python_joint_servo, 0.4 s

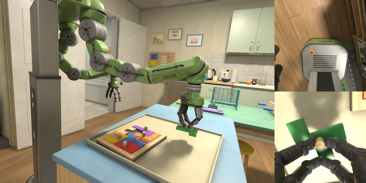R joints 63 23 42 41 131 133 -26, 327 -680 90, 0 -1 -100, -7 100 -1, 9, tips 19 -13 146, 18 13 146, -18 6 146, -18 -4 146. L joints -26 -33 69 73 126 141 -119, 385 50 47, 0 0 -100, 0 -100 0, 126, tips 18 74 147, 18 -74 147, -18 -74 147, -18 74 147. Torso joints 663. Base. Camera -288 -1004 331, 65 74 -17, 75 -65 7
right.servo_j([1.098, 0.402, 0.726, 0.717, 2.289, 2.319, -0.448])
right.gripper.move(0.009)
right.move_thumb(0.019, -0.013, 0.146)
right.move_index(0.018, 0.013, 0.146)
right.move_middle(-0.018, 0.006, 0.146)
right.move_ring(-0.018, -0.004, 0.146)
left.servo_j([-0.446, -0.574, 1.201, 1.279, 2.192, 2.454, -2.073])
left.gripper.move(0.126)
left.move_thumb(0.018, 0.074, 0.147)
left.move_index(0.018, -0.074, 0.147)
left.move_middle(-0.018, -0.074, 0.147)
left.move_ring(-0.018, 0.074, 0.147)
torso.move(0.663)
base.move(0.000, 0.000, 0.000)

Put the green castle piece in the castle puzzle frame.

right.servo_j([1.162, -0.182, 1.246, 0.863, 2.163, 2.487, -1.227])
right.gripper.move(0.000)
right.move_thumb(0.019, -0.002, 0.141)
right.move_index(0.018, -0.004, 0.139)
right.move_middle(-0.018, -0.008, 0.138)
right.move_ring(-0.018, 0.010, 0.138)
left.servo_j([-0.446, -0.573, 1.200, 1.279, 2.193, 2.453, -2.073])
